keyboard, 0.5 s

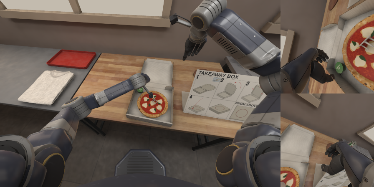R 240 304 466, 0 100 0, 51 0 86, 36, tips 15 22 124, 21 72 126, 4 72 125, -13 73 121, -28 75 109. L 10 552 477, -30 90 33, -69 3 -72, 59, tips 15 -10 124, 21 -83 125, 4 -84 126, -13 -84 122, -28 -86 110. Base. Head 0 54. Camera 648, 0 81 59, 100 0 0

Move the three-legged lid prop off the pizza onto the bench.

L> d37 f13 s43 k18 e6 l31
